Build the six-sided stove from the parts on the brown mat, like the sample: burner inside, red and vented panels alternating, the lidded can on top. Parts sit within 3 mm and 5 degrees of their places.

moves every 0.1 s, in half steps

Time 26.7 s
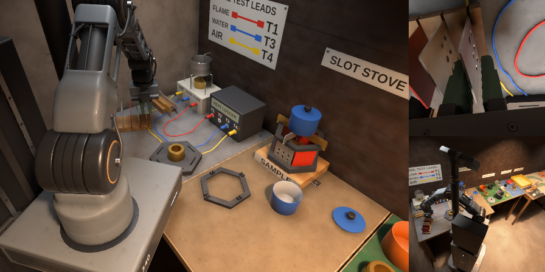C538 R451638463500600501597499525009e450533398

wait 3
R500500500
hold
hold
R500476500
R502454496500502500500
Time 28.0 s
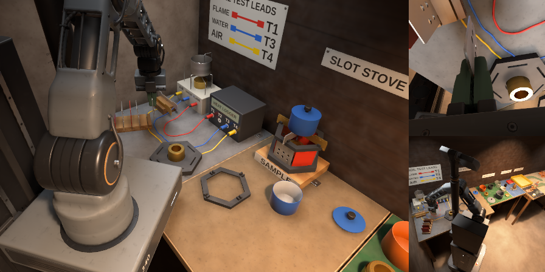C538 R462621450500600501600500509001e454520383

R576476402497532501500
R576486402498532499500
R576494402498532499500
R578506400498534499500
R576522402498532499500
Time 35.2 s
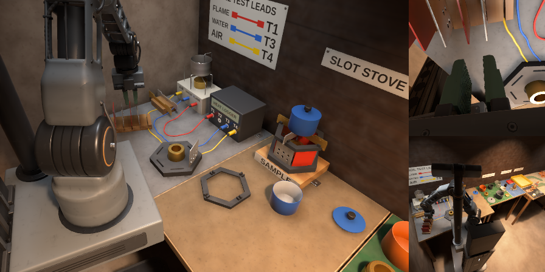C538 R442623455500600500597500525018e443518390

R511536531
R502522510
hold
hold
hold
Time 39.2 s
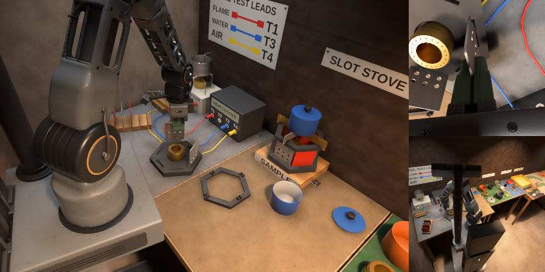C538 R483633431500600501486500599001e461516384

hold
R500500500
hold
R502502501
R502506501
R502510501500502500500
R500510500
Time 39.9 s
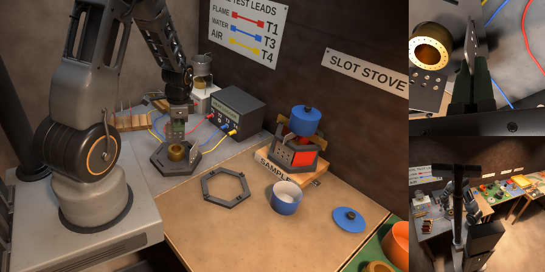C538 R484634431500600500487500599001e461517385

R500510500
R500510500
R500510500
R500512500
R500512500
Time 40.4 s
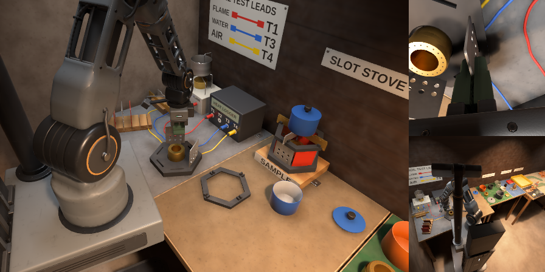C538 R484637431500600500487500599001e462518387

R500510500
hold
hold
R500500500
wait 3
R500500500500500500513
hold
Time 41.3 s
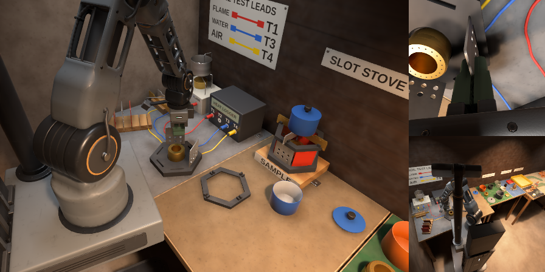C538 R484638431500600500487500599001e462519387

hold
hold
hold
hold
R500496500
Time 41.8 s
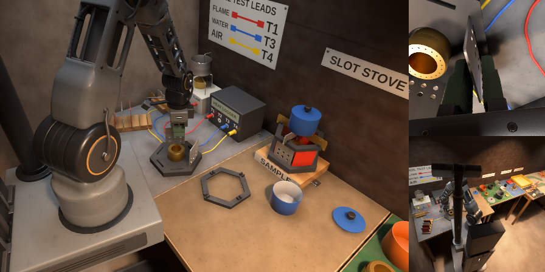C538 R484638431500600500487500599014e462519387

R500478500
R500456500
R495442502500504500500
R485440509499514502504
R465450522500534500500
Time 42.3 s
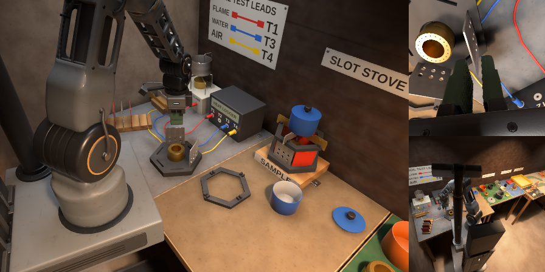C538 R481625433500600500495499600014e458514380

R442464534500552500500
R425474545500566500500
R417484548498574499500
R417492548497576501500
R414498551500578500500
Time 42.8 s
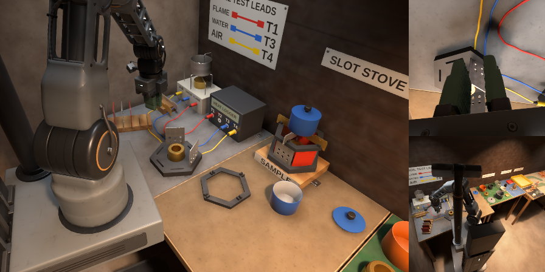C538 R460620445500600500556500583018e450513382

R416506550502578501500
R415512549502578501500
R425518545500572500500
R434526540500562500500
R454532526501542503500
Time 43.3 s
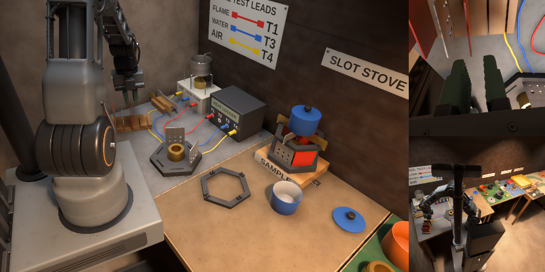C538 R439625457500600500595500532018e442519391

R475530513501524503500
R491518505500512500500
R499506502
R500502500
hold
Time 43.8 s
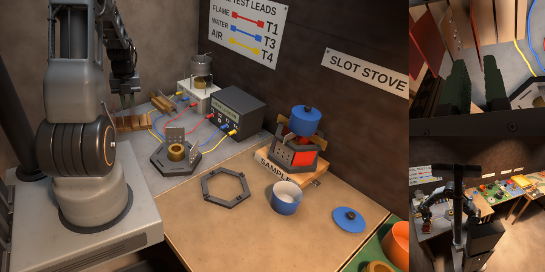C538 R437628458500600500597500525018e441521395

R500504500500500500497
R500520506
R500538511
R501544509
R500536504502500501500
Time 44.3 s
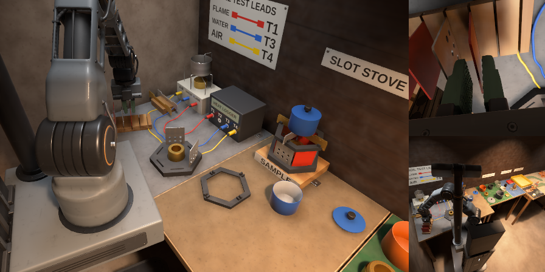C538 R437636460500600500597500525015e440525400

R500520500
hold
hold
R501500498500500500485
hold
hold
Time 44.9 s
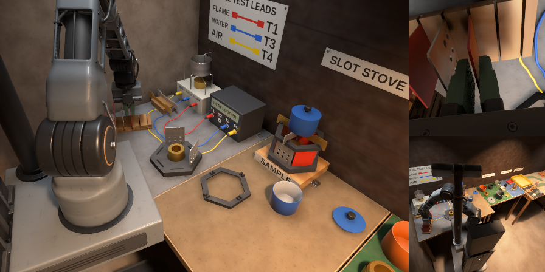C538 R437638459500600500597500525005e440526401

hold
hold
hold
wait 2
R500476500
R501456498500498500500
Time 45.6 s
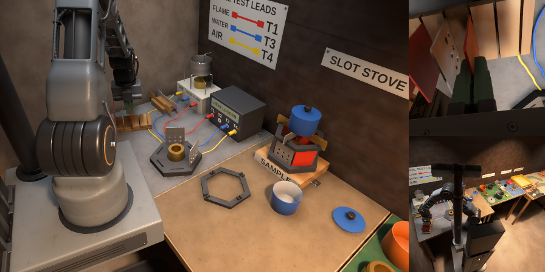C538 R437634460500600501597500525001e440525400

R507448483500492500500
R515454463500482500500
R527462435500466500500
R539468412500452500500
R550474402499444502500
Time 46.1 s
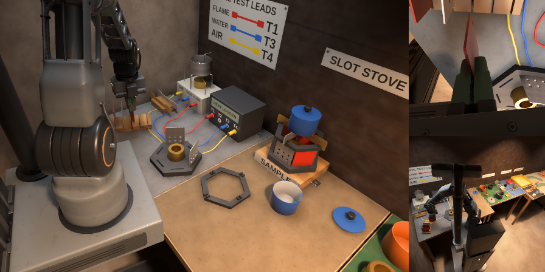C538 R444623444500600501585500552001e443515385

R558480396497438501500
R567488398498436499500
R572492400500436500500
R578498407500436500500
R585504412500434500500
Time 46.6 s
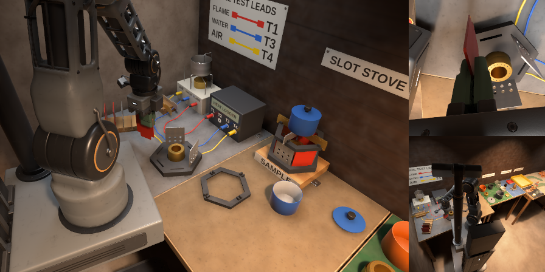C538 R464621417499600501541500591001e448507365

R591512421500434500500
R593520428498436499500
R587532443499444497500
R575542460501454498500
R550544478498468499500
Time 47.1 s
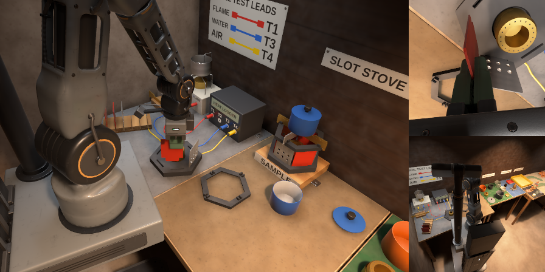C538 R486629402499600500491500600001e456508364

R526540494498484499500
R510524502501494498500
R504508502501498498500
R501500498
hold
hold
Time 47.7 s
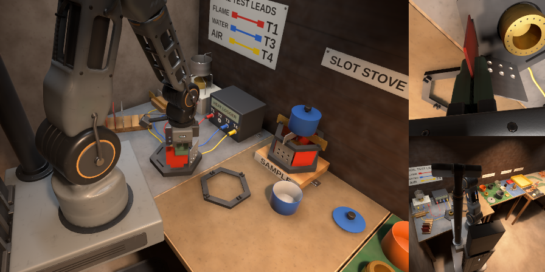C538 R488633401500600500486500599001e461510369

R500502500
R501506498
R503508499
R502510501
R500510500
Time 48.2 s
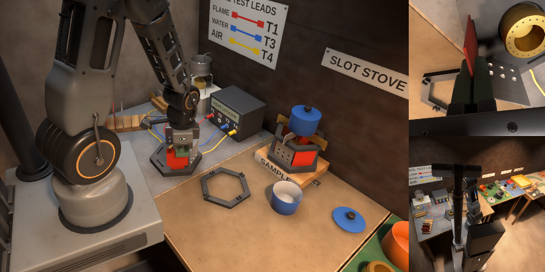C538 R488635401500600500487500599001e462511370

R498512499
R500512500
R500512500
R500510500
R500510500
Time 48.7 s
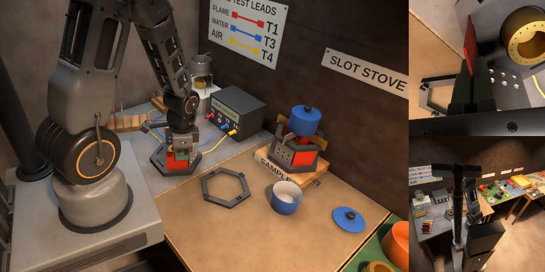C538 R488638401500600500487500599001e464512373

hold
hold
R500500500
hold
hold
hold
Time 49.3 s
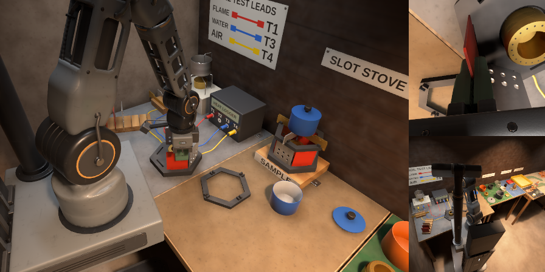C538 R488638401500600500487500599001e464512373

R500500500500500500513
hold
hold
hold
hold
hold
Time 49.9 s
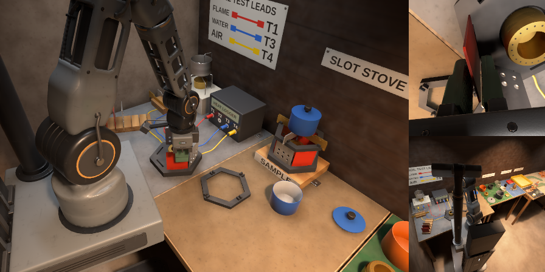C538 R488638401500600500487500599014e464512373

hold
R500482500
R500460500
R497446503500504500500
R489444511500508500504
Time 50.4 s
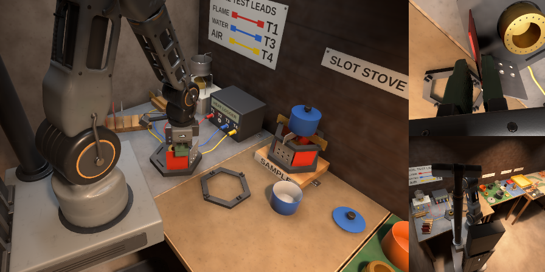C538 R488631402500600500488500599014e459509367

R470452531500522500500
R449462550500540500500
R428474568497552501500
R417480580500560500500
R410488586500566500500
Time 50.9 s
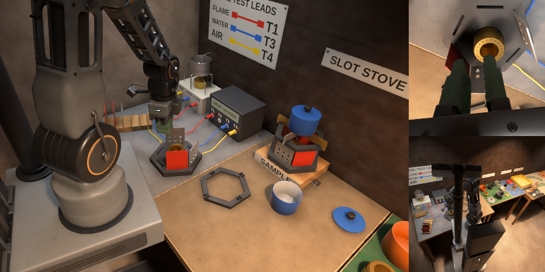C538 R472621416501600500526500597018e451508365

R410492586500568500500
R409498588500568500500
R409502588502566501500
R409508588502566501500
R410514586502566501500
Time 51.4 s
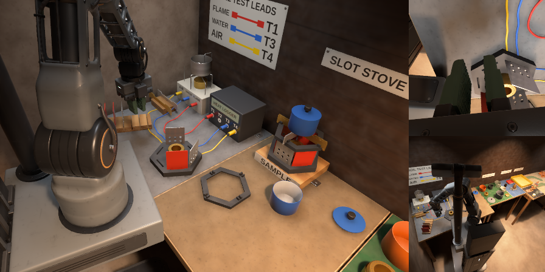C538 R448620439501600500577500563018e445512379

R417520580502562501500
R428526570500554500500
R449530550499538502500
R470532531501522503500
R486522514502512501500
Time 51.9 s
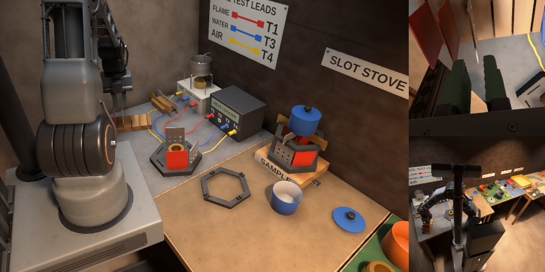C538 R431627455500600499597500526018e438520393

hold
hold
hold
R501522507500498500497
R501542513500498500497
